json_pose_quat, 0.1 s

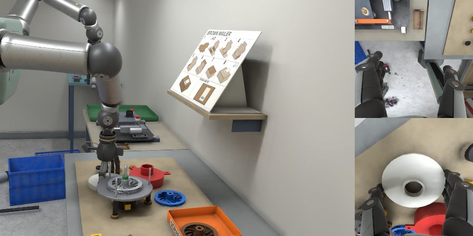R 446 -72 31, 1 0 -100, 32 95 0, 126, tips 0 -74 144, 23 68 147, 0 71 146, -23 69 147. L 398 392 312, 0 0 -100, 0 -100 0, 126, tips 0 76 145, 23 -74 147, 0 -74 147, -23 -74 147. Base. Camera 372 -1280 572, 25 94 -23, 97 -24 8
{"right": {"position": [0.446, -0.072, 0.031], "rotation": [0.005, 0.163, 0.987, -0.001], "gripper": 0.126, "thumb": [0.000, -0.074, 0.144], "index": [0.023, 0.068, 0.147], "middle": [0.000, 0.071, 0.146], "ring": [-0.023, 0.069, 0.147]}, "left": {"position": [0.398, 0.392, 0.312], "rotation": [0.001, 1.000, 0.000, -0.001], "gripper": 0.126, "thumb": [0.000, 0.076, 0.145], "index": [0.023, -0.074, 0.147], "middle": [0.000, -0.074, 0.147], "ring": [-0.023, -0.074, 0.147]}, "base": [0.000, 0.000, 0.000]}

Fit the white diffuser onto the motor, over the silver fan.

{"right": {"thumb": [0.000, -0.079, 0.144], "middle": [0.000, 0.070, 0.147], "ring": [-0.023, 0.066, 0.147]}, "left": {"rotation": [0.001, 1.000, 0.000, 0.000]}}
